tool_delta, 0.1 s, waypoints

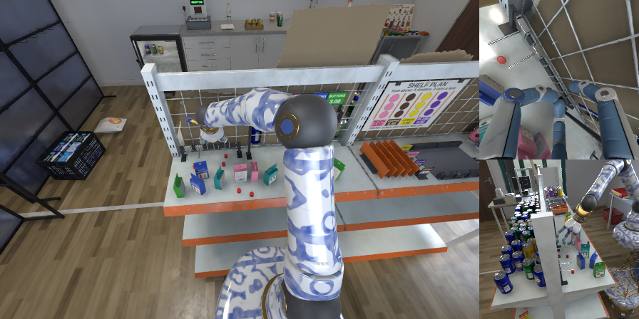R -110 531 621, -7 81 58, 80 -30 52, 15, tips 0 -10 133, 23 13 147, -9 6 132. Base. Camera 682, 0 73 68, 100 0 0

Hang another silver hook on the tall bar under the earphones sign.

R511474516501499500501t500500500i500500501m499499501 B501500500
